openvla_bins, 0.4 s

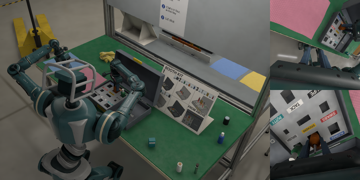R -136 -15 1915, -3 76 65, -46 -58 67, 32. L -461 -140 1851, 41 82 41, 79 -9 -61, 30. Base. Camera 2094, 1 -76 -65

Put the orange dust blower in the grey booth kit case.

128 134 134 128 128 128 68 128 128 128 128 128 128 70 128 128 128
